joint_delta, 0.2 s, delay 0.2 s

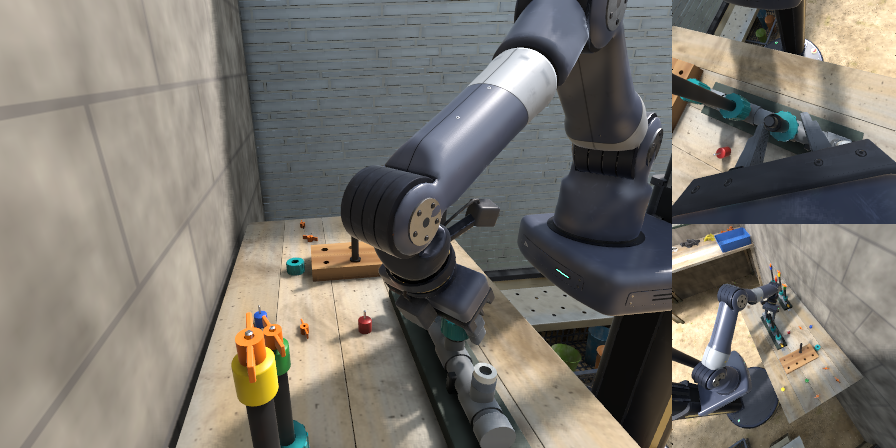R joints -34 61 54 0 99 -1, 453 265 97, -46 -32 -83, -58 82 0, 49. Torso joints 514. Base. Camera 628 636 401, -7 -92 -39, -99 10 -4

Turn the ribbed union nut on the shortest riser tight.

R407449602302388183500
